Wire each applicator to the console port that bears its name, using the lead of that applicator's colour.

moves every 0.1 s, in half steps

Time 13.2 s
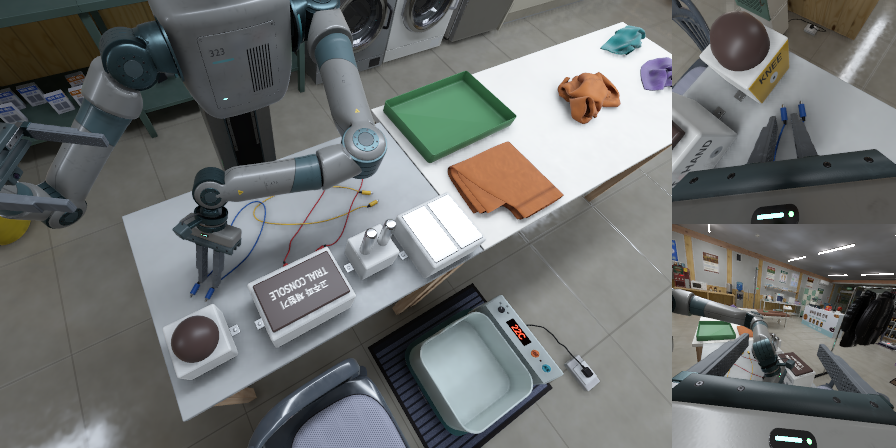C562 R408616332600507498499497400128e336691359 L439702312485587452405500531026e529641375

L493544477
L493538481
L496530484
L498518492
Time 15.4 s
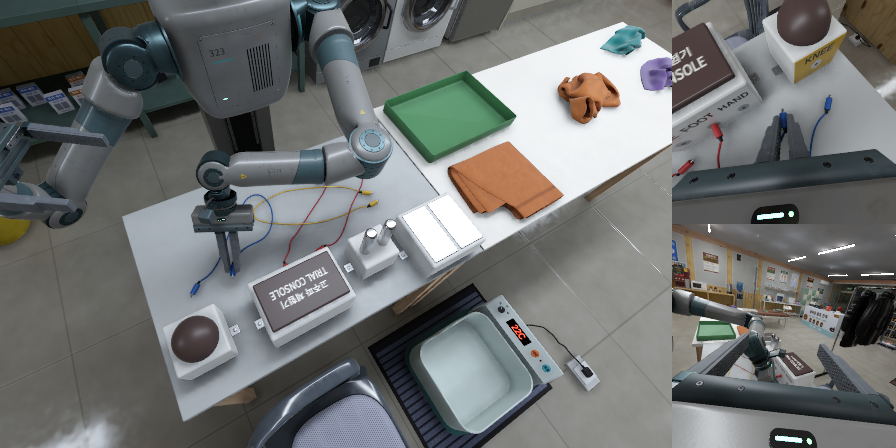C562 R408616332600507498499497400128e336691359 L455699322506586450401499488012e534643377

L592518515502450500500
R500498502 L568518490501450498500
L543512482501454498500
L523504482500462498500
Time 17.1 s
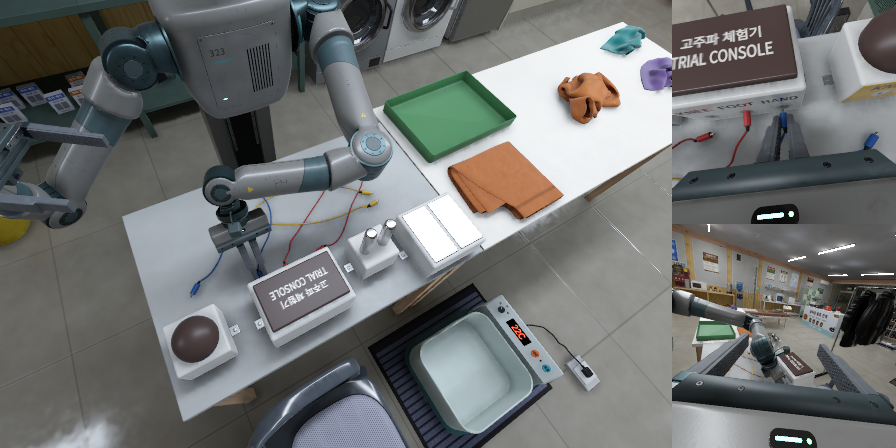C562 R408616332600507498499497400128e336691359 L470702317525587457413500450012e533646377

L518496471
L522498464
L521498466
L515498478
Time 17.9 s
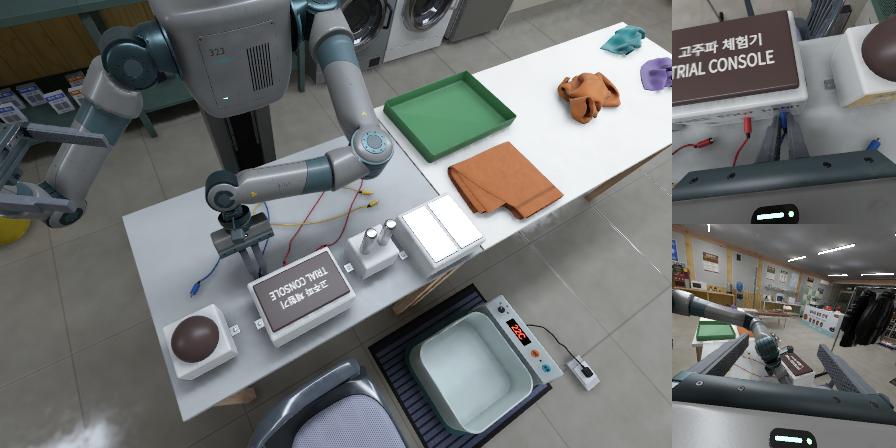C562 R409616331600507498499497400128e336691359 L472702315525587458413500450012e534645377

hold
hold
hold
hold
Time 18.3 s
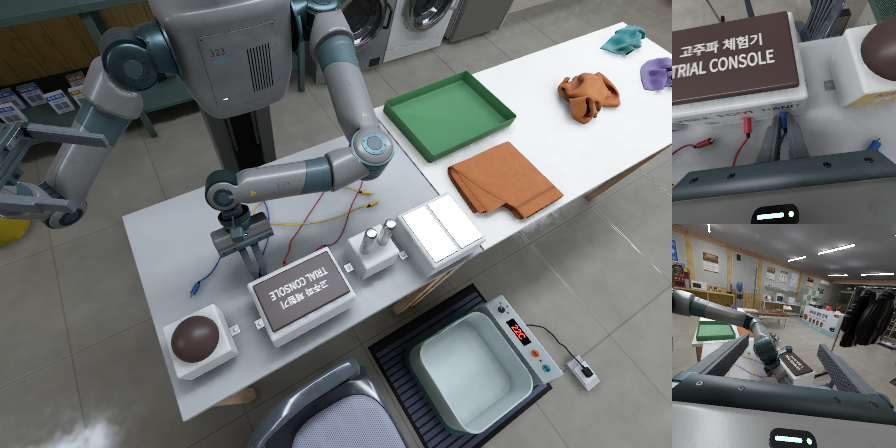C562 R408616332600507498499497400128e336691359 L472702315525586456413500450012e534645377

L500496502500500500514
hold
hold
L501498504
L501496504500506500500
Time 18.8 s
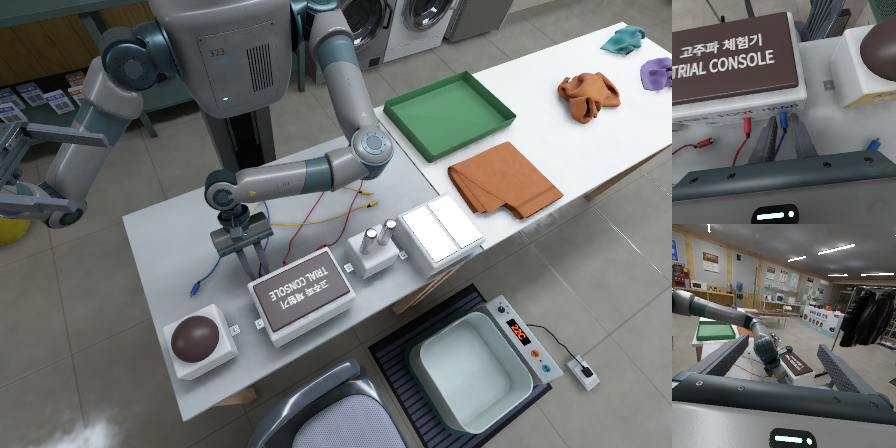C562 R408616332600507498499497400128e336691359 L472702315525587457413500450026e533645377

L499492506500514500500
L486478511500526500500
L464460521500536500500
L427448523500542502500
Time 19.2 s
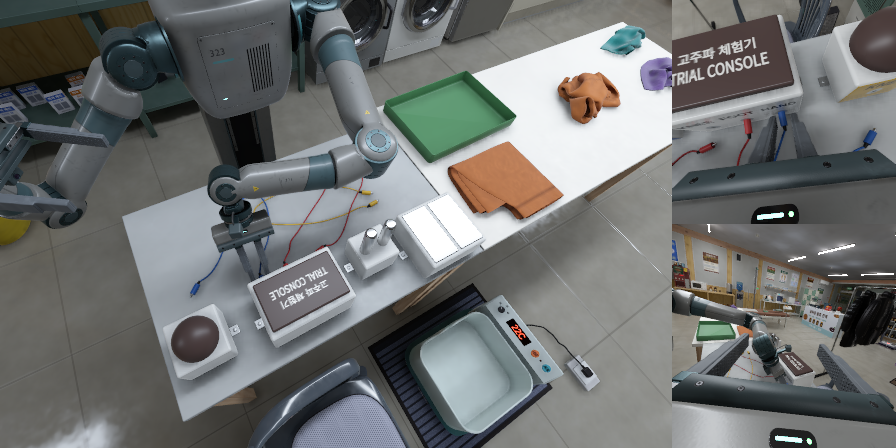C562 R409616332600507498499497400128e336691359 L470700316520587454408500460026e536643377

L392452519502546501500
L363466510502548501500
L348484501502548500500
L353502496502548500500
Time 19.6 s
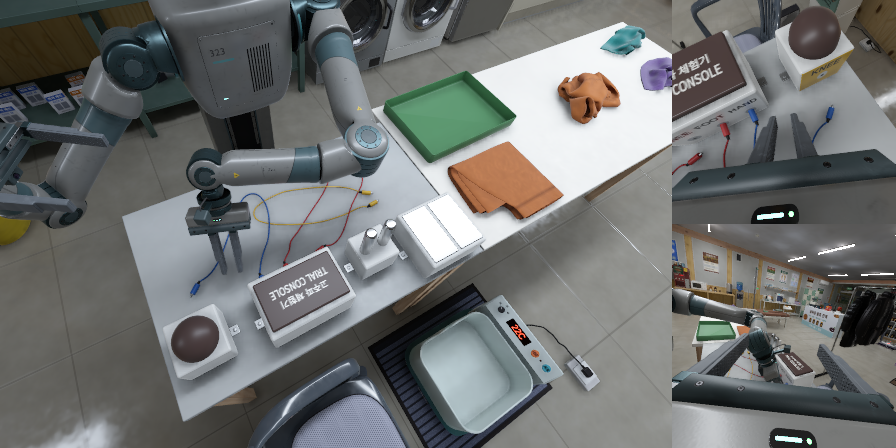C562 R408616332600507498499497400128e336691359 L451694318508587452401500485026e527639374

L366518491502548500500
L394528488502548501500
L425536489500548502500
L457532492500544502500
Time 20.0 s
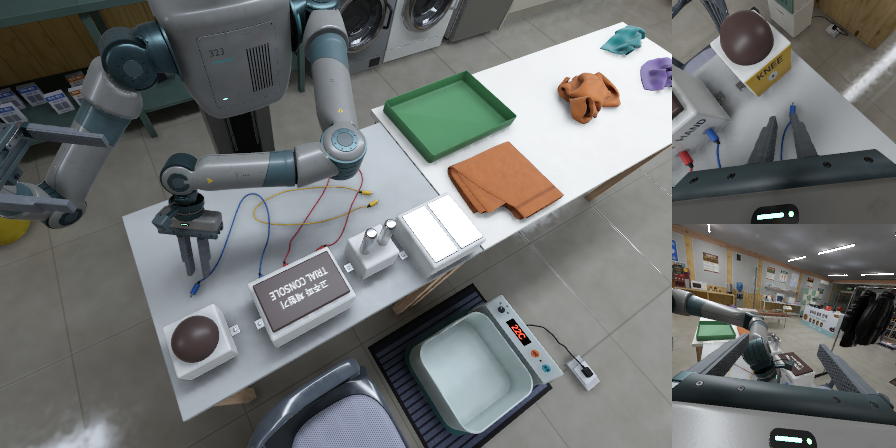C562 R408616332600507498499497400128e336691359 L432698316496588453401501511026e517640372

L478524495500538502500
L493512497500526502500
L498504500
hold
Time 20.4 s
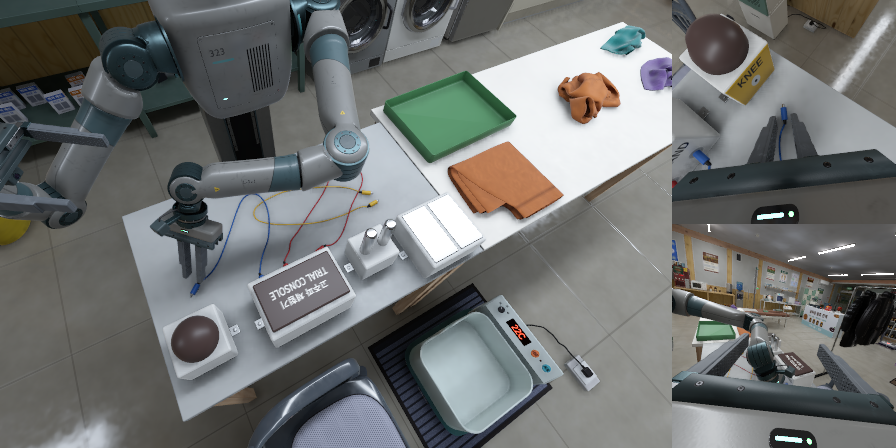C562 R409616332600507498499497400128e336691359 L429701315487588454404500527026e519641372

L500498502500502500500
hold
hold
L499514494500502500500
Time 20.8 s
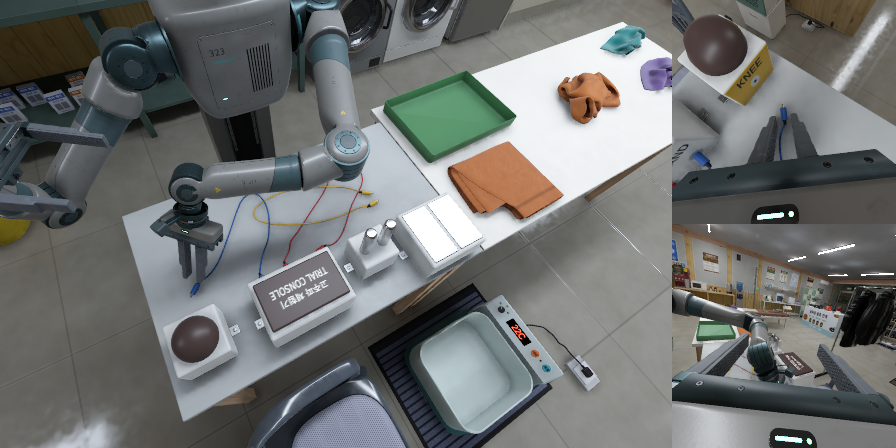C562 R408616332600507498499497400128e336691359 L429701315487588455404500529026e519641372

L497532486
L494544483
L495544481500502500500
L496534484
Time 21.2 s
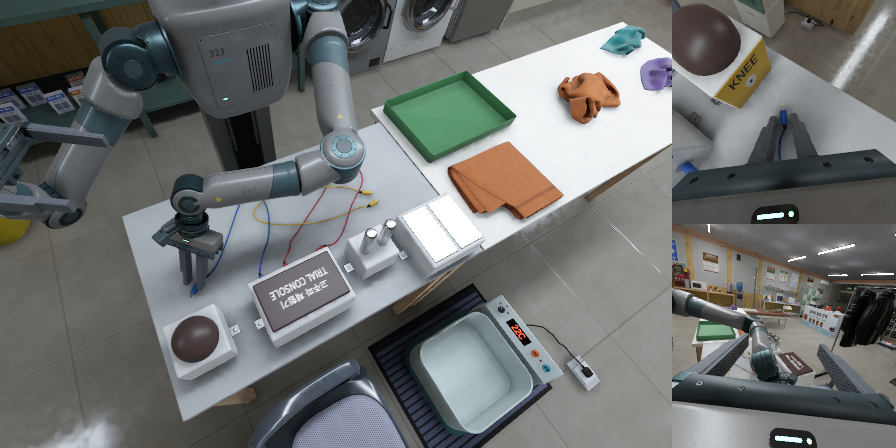C562 R408616332600507498499497400128e336691359 L428708312486588455405500530026e517645373

L497524488
hold
hold
L500500502
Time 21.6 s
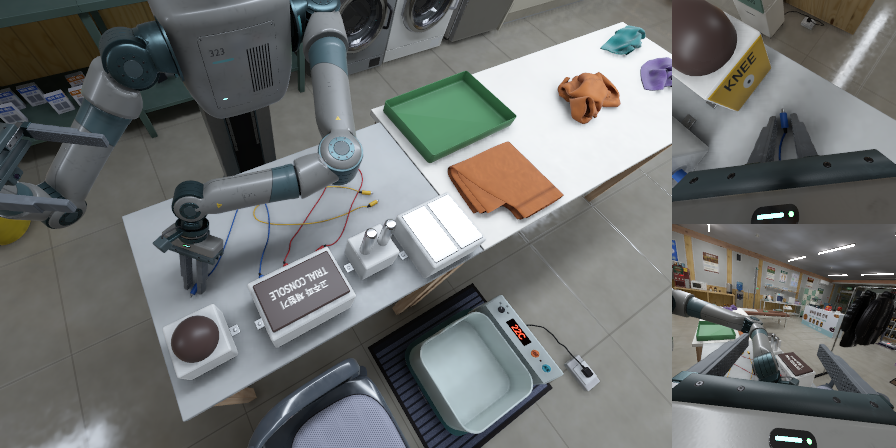C562 R408616332600507498499497400128e336691359 L428710310486588455405500530026e516646373

hold
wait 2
L500498502500500500474
hold
hold
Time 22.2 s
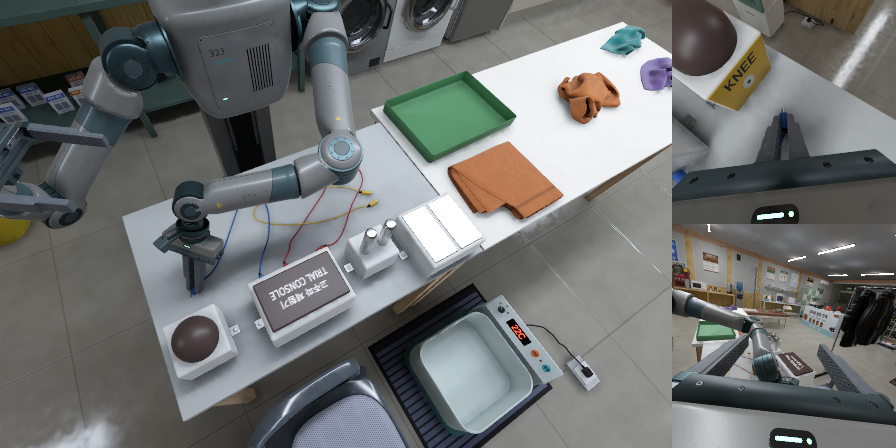C562 R408616332600507498499497400128e336691359 L428710310486588455405500530012e516646373

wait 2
L501492504500496500500
L503484505500490500500
L515464513500484500500
L533444525500480500500
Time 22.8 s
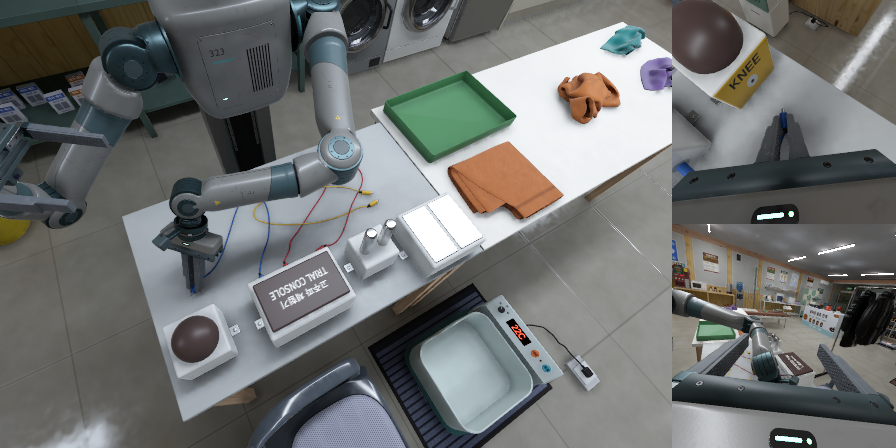C562 R408616332600507498499497400128e336691359 L429708311488588455403500525012e516645373

L562434543500478500500e548478505
L586434560500478500500e573478512
L607448571500478500500
L617458579500478500500
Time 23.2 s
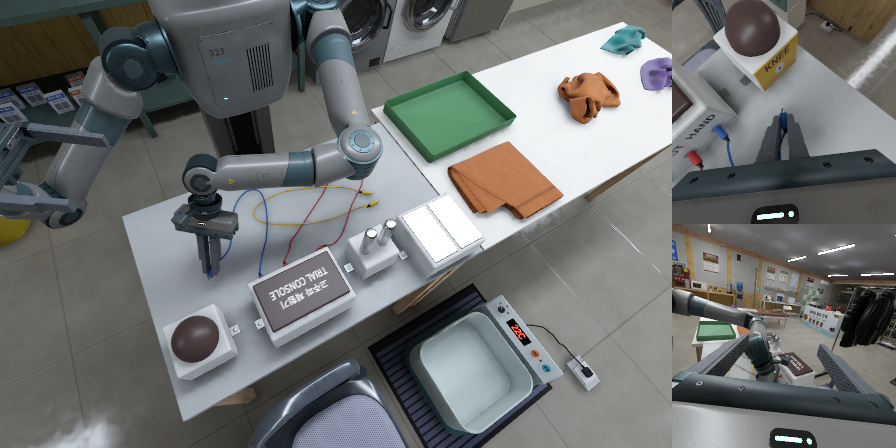C562 R408616332600507498499497400128e336691359 L442698320493588453401500513012e526642374

L622470582502476500500
L625478584501476498500
L625484584501476498500
L627490583501476498500
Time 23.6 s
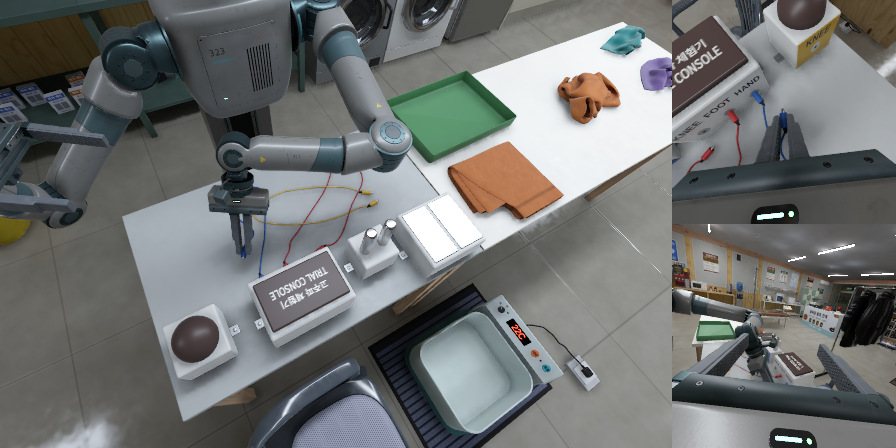C562 R408616332600507498499497400128e336691359 L461694333500588452400500501012e543640380

L627494583502478500500
L628498581502478500500
L628500581502476500500e600512567
L628502579502476500500
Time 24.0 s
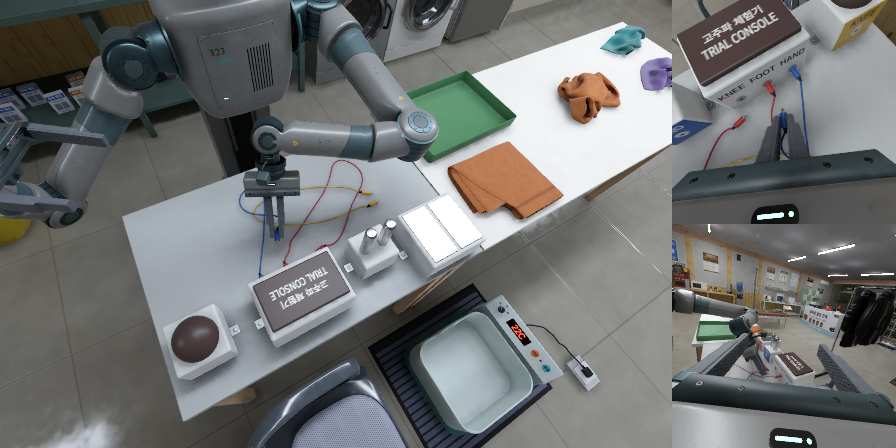C562 R408616332600507498499497400128e336691359 L482694345505588453401500488012e560640389

L630506578502476500500
L631508576500476498500
L632512572500476500500
L633516567500476500500
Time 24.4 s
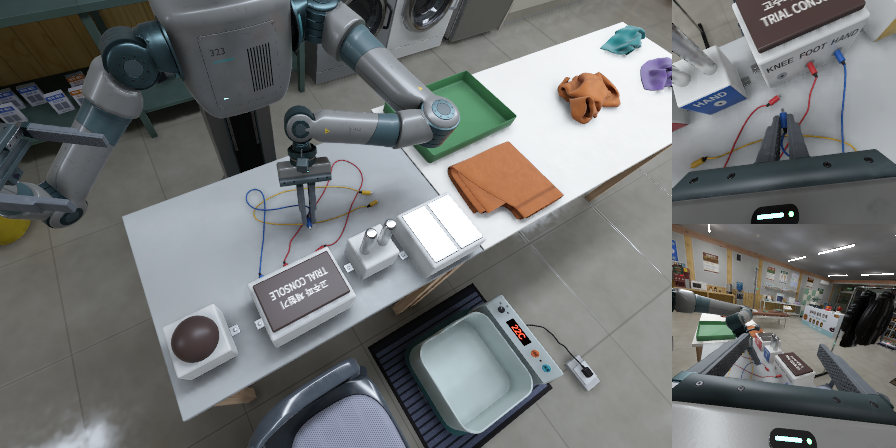C562 R408616332600507498499497400128e336691359 L502695356511588454403500476012e575642403

L635520557502478500500
L634524544502478500500
L623528518501478498500
L607528493500476498500
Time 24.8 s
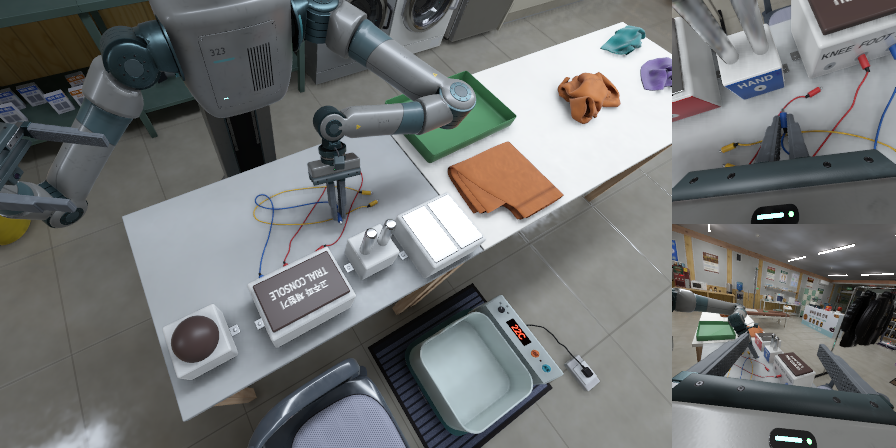C562 R409616332600507498499497400128e336692359 L523700362517588456407500464012e589643421

L580522473500476498500
L554514467500478500500
L531506474500480500500
L515500484500484500500
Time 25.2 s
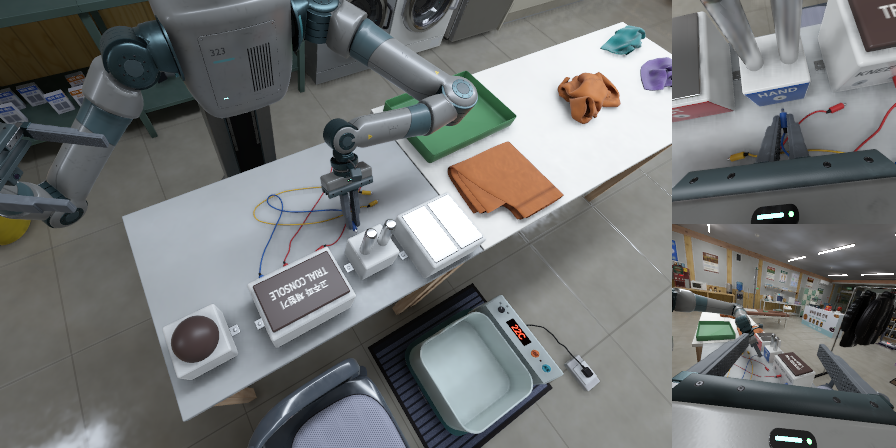C562 R408616332600507498499497400128e336692359 L531702357522589459412500453012e592643425

L507498494
hold
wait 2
L503500495498500499500
L507500488496500499500
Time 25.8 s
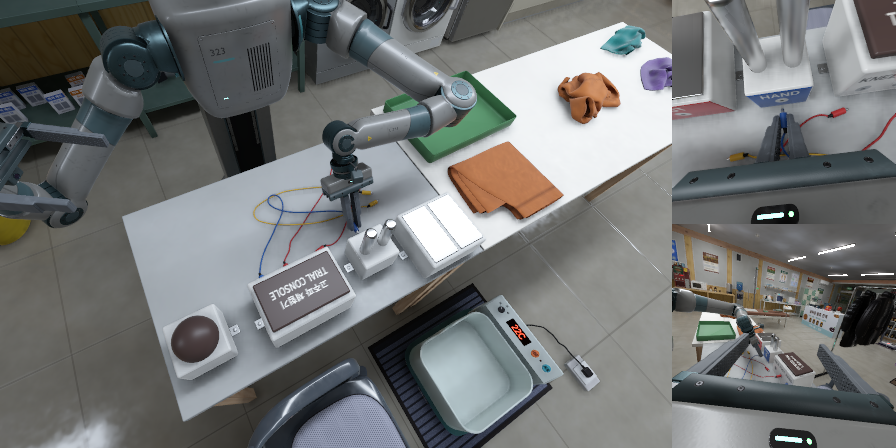C562 R408616332600507498499497400128e336692359 L532702356524588460413500450012e591644424

L510500483
L512498483
L512498481
L513498478
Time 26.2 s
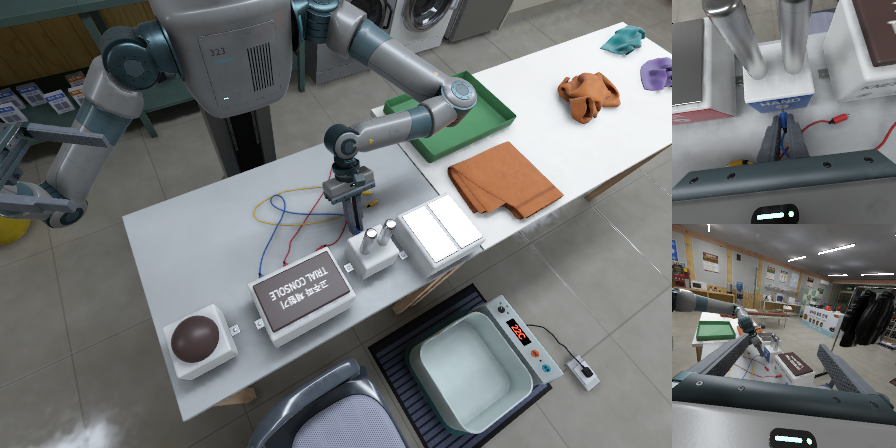C562 R408616332600507498499497400128e336692359 L534702353524588458413500450012e591644424

L518498471
L521498466
L519498469
L515498476
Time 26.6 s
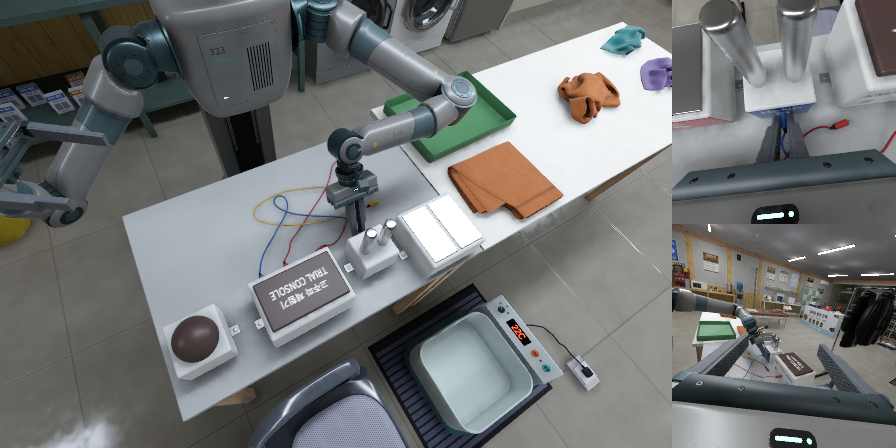C562 R408616332600507498499496400128e336692359 L535702351523589461413500450012e591643424

L508498490493500497500
L500498502
L499498506
hold
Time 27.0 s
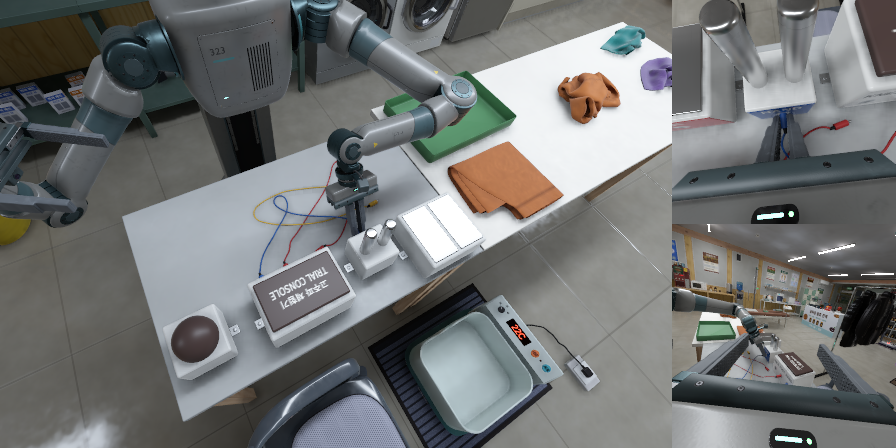C562 R409616331600507498499497400128e336692359 L535702351523588459413500450012e591643424

hold
hold
hold
hold
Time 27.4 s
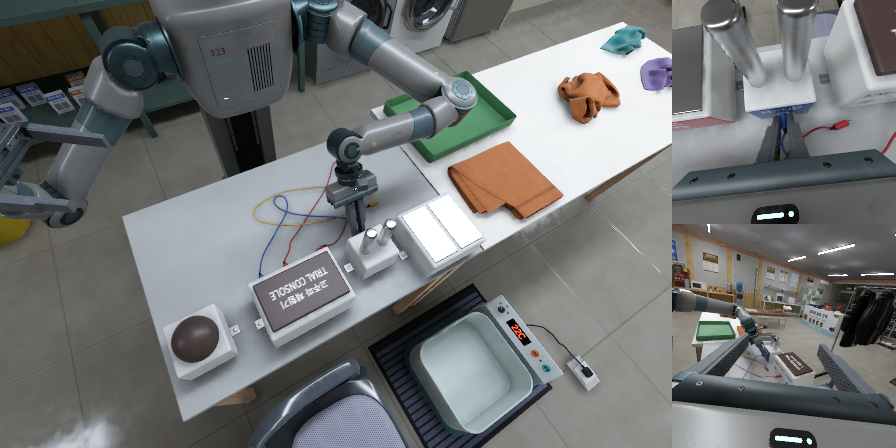C562 R408616332600507498499497400128e336692359 L535702351524588458413500450012e591643424

R504498501504502507460 L499498502498500500514
R511500495508502517460 L499496502
R534508486512504526460 L499492504
R561518479514506532460 L498486511
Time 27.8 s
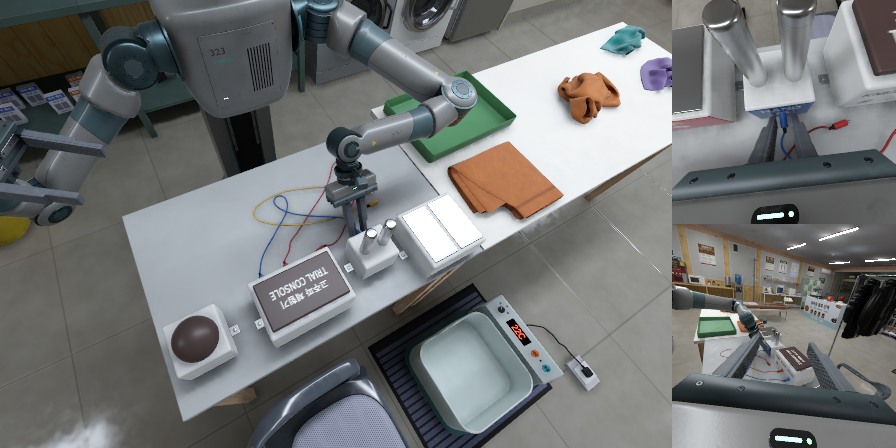C562 R411617330599516498498501400088e332687358 L535702351524587458413499450026e591643424

R595532477517506537460 L497464523
R617542481517506539460 L499438537
R621546490517506537460 L508416550
R616548497514506534477 L519406561
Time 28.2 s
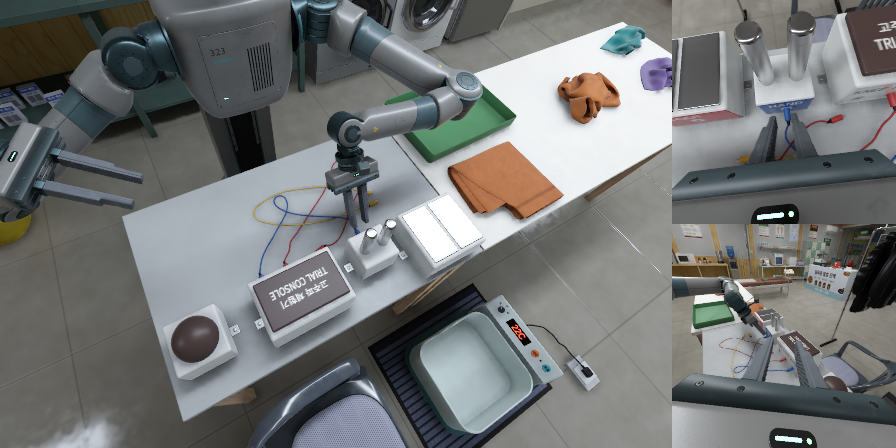C562 R427622327594534498494509401039e325671352 L535694355524587457413499450026e593639426

R608546503513506530500 L527408563
R598544506511506528500e507400443 L538416563
R588540508510506526500e548438427 L542424558
R589540512510504526500e598484409 L553428559
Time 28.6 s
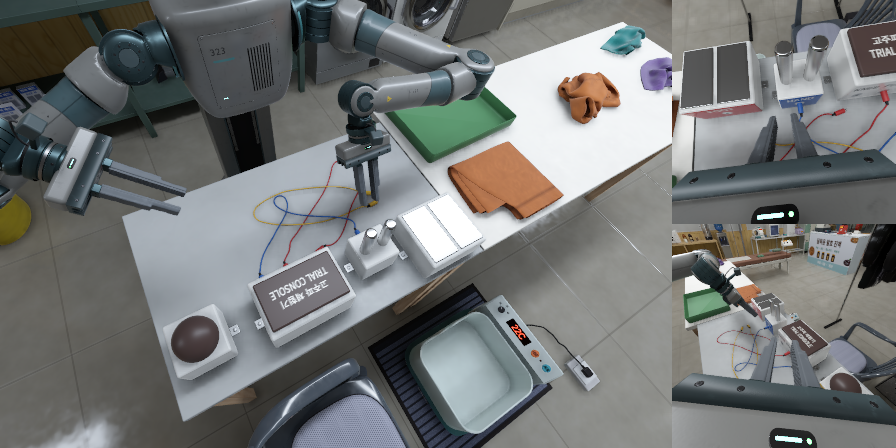C562 R444631327586551498489515402026e324654343 L541679366524587457413499450026e598630434

R603546517511504530500e643504390 L567426564502500500500
R616552522512502534500e671500388 L581422571
R626556528513502538500 L594422576
R630558535514502540500 L603422580
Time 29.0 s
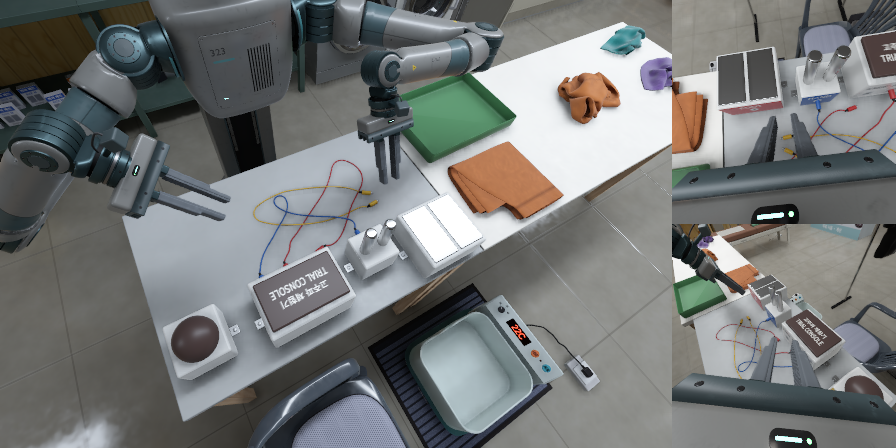C562 R462639330575566502485520403026e348654326 L553667377524588458413500451026e604622452

R629560539512500540500 L608426581
R627562542512500540500 L609430577
R624564547510496541500 L603438570
R621566550510494541500 L592448560
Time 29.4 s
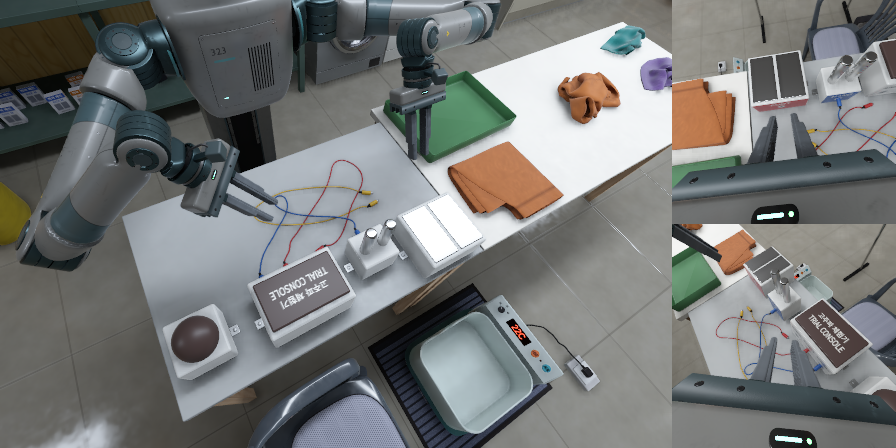C562 R483650336558581508481523405026e379651315 L571657389523588458413500451026e607618478

R618568554508490541500e666464479 L573460547
R616568557505486540500e660462491 L553472533
R613570560502480534500e648458500 L532480521
R609570563501472529500
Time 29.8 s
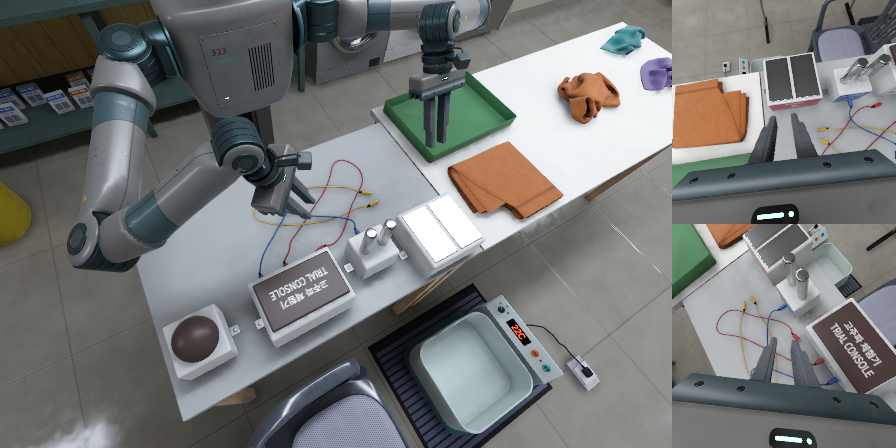C562 R502661345538591515484522404026e406645313 L580652394523588458413499451026e606618491

R606572567496466519500
R603572570495462512500 L499496502
R602574575492460502500
R598574577493458496500
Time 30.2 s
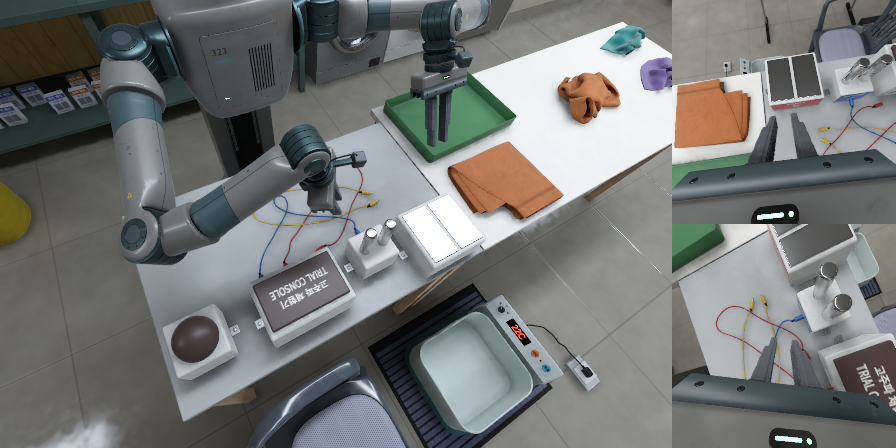C562 R519673356527594519502519402026e427646317 L580652394524588458413500450026e606618492

R595576580491458490500
R591578581493458487500
R587582582492460483500
R581582582492460481500
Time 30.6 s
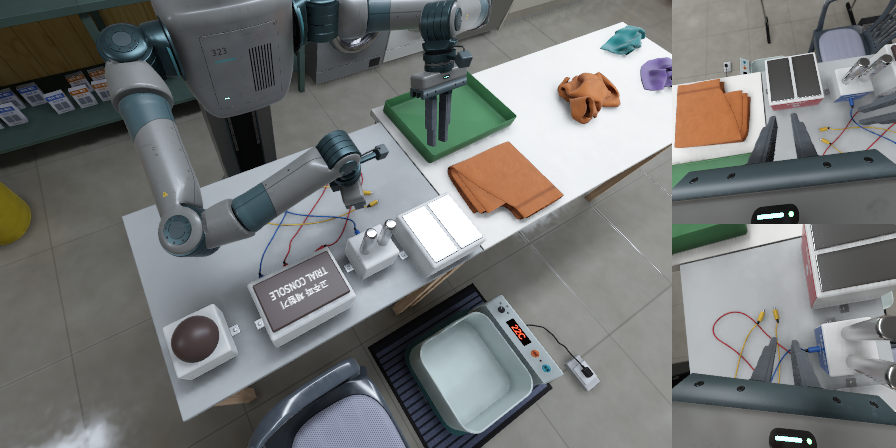C562 R534686369528594521526514404026e440652324 L580652394524588458413500450026e606618492

R571580576491462480500
R556574565493462477500
R540564546493462477500
R523550529495464479500
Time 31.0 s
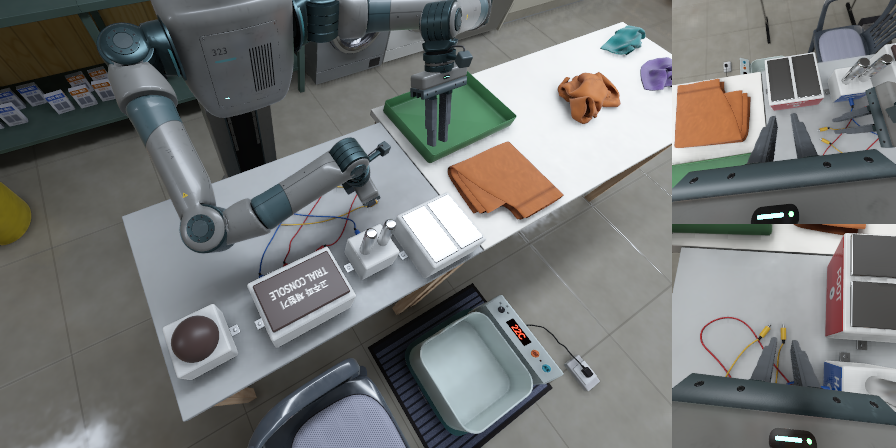C562 R543698379534591524547506412026e446660330 L580652394524588458413500450026e606618492

R512530518495470481500
R504516509496478484500
R501506504498486490500
hold
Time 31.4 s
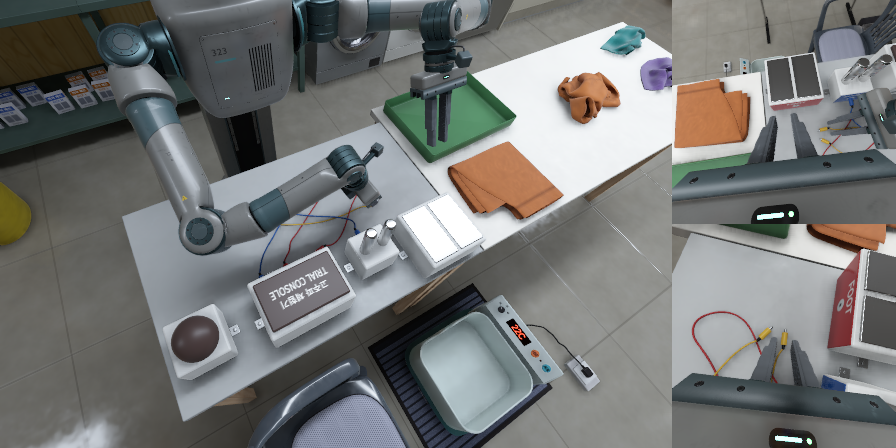C562 R545701380538589526557500418026e444664330 L580652394524588458413500450026e606618492

hold
hold
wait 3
R494496501 L496498499
L493498497
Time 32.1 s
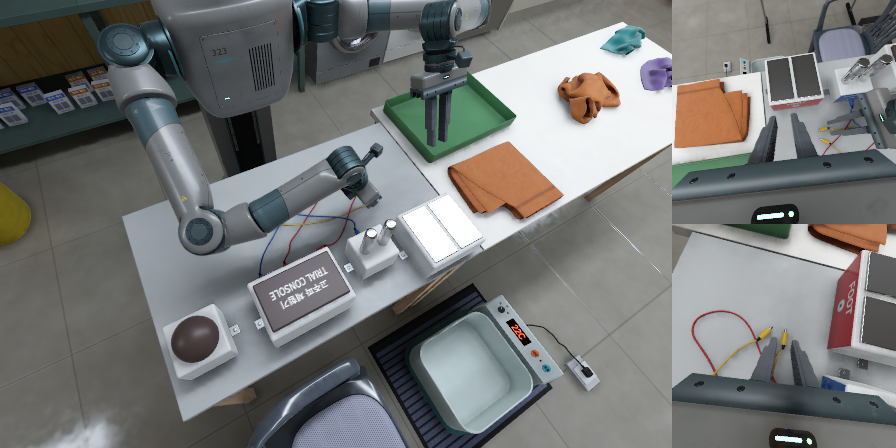C562 R545701380538589527558500418026e444664330 L580652394524588458413500450026e606618492

R494496501
hold
hold
hold
R505514505
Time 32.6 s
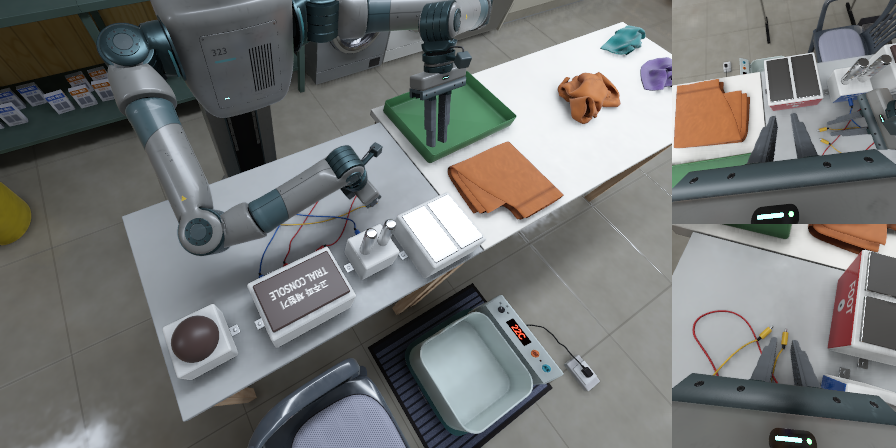C562 R544701380538589527558500418026e444664330 L580652394524588458413500450026e606618491

R510530508
R515542511
R517542510501500498500
R514534509
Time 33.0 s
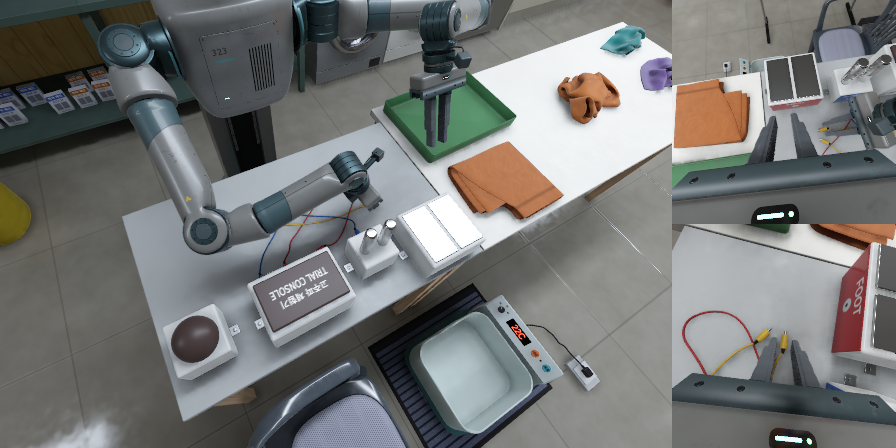C562 R547707382538589527558500418026e445667332 L580652394524588458413500450026e606618491

R508526508
hold
R501504504
hold
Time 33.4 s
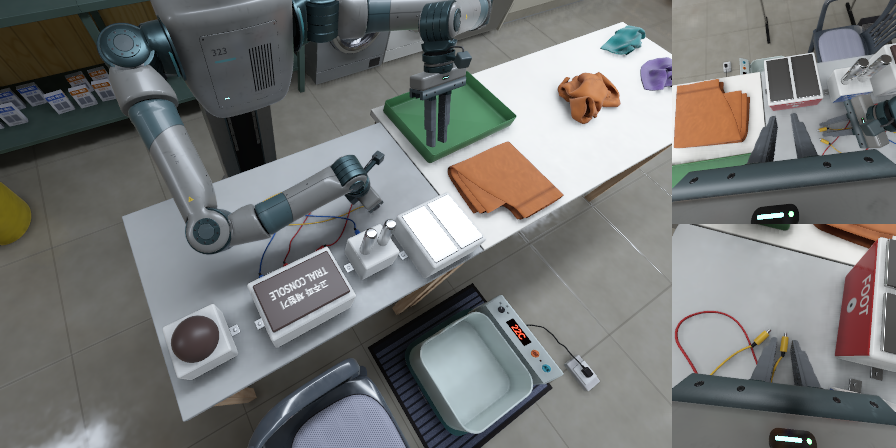C562 R548710383538588527558500418026e445669333 L580652394524588458413500450026e606618491

hold
R498498500
hold
R498498500500500500474
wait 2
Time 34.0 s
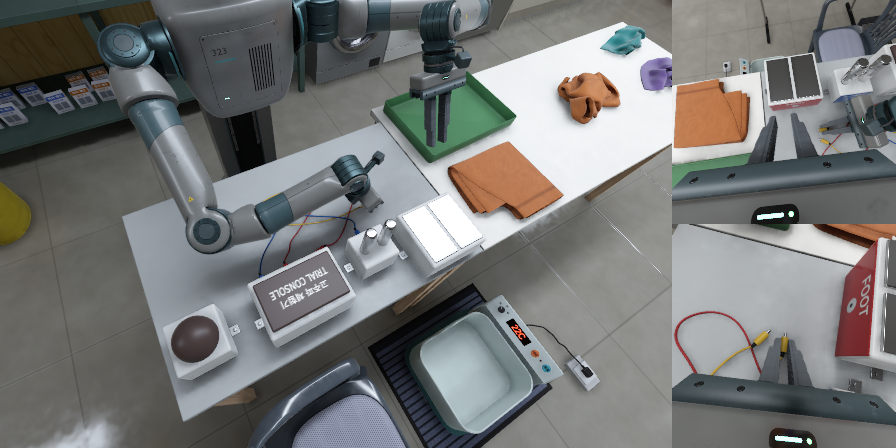C562 R548710383538588527558500418012e445669334 L580652394524588458413500450026e606618491

hold
R498498500500506500500
R498496500500514500500
R496486501500526500500
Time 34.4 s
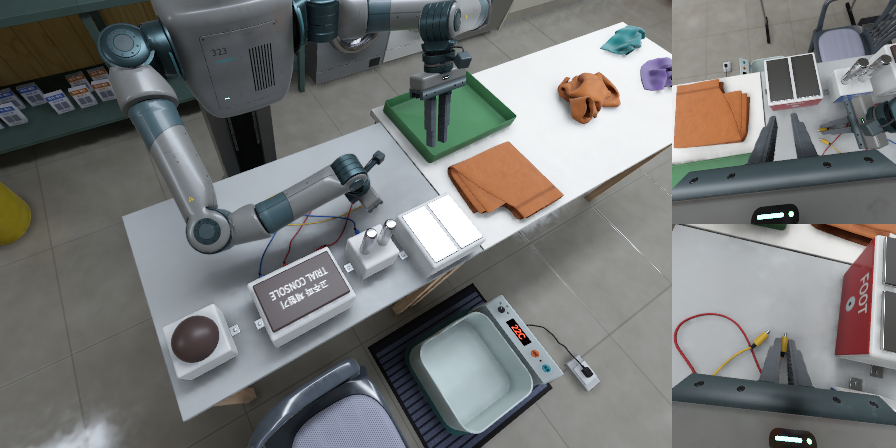C562 R548710383539588526554500416012e445669334 L580652394524588458413500450026e606618491

R494472499500536498500
R485456495500544498500
R468440487500548500500
R447434476500550500500e480490484
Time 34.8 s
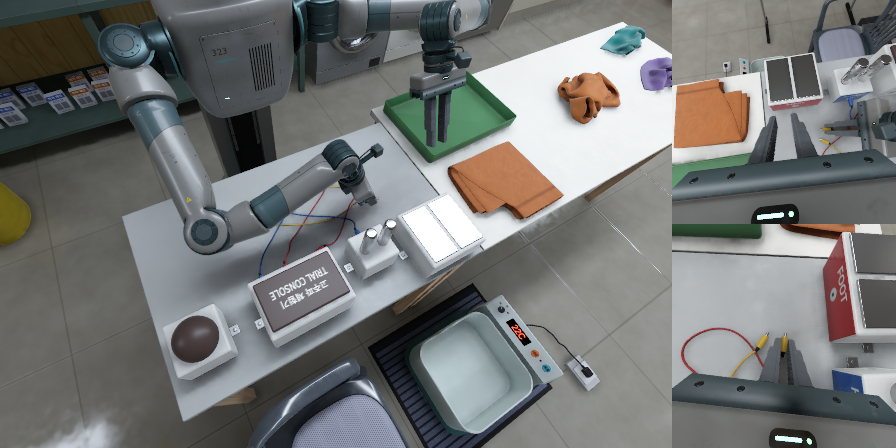C562 R546703381545588516533500406012e444669333 L580652394524588458413500450026e606618491

R424436465500550500500
R407448454500550500500
R395460449500550500500
R388474444500550500500
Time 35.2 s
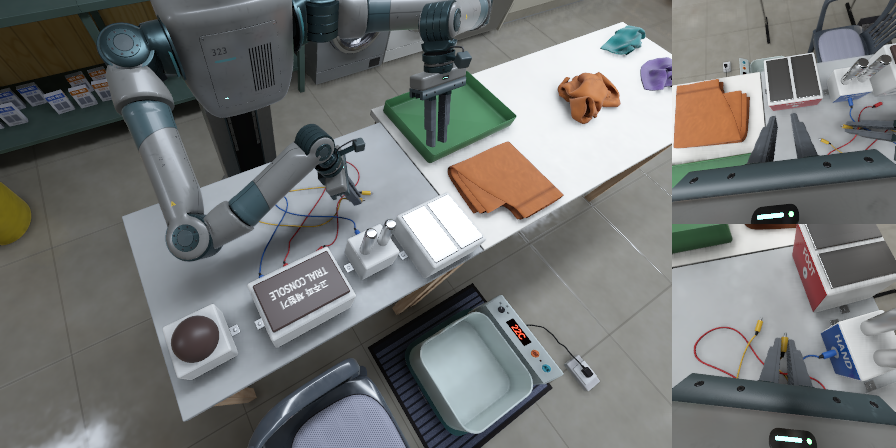C562 R531695374548588503506500400012e437668329 L579652394524588458413500451026e606618491

R388484442499548502500
R387492440500548502500
R389500438500550502500e417494470
R390508434500550502500e410484468
